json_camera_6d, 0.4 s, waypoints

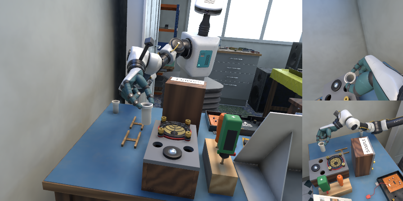R -19 7 622, 52 79 -32, -72 21 -66, 20, tips 15 23 125, 14 70 125, 7 45 63, -10 43 56, -22 42 51. Base. Camera 456, 7 -93 -36
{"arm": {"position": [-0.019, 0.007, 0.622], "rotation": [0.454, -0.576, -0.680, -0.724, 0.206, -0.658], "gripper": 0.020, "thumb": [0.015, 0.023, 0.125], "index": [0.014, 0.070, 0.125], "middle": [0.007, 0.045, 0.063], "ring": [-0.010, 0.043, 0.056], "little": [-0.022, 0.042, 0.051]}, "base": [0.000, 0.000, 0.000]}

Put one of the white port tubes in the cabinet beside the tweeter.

{"arm": {"position": [-0.018, 0.006, 0.623], "rotation": [0.456, -0.576, -0.678, -0.724, 0.202, -0.659], "gripper": 0.005, "thumb": [0.016, 0.041, 0.120], "index": [0.017, 0.053, 0.120], "middle": [0.007, 0.045, 0.063], "ring": [-0.011, 0.042, 0.056], "little": [-0.021, 0.041, 0.051]}, "base": [0.017, -0.037, 0.068]}
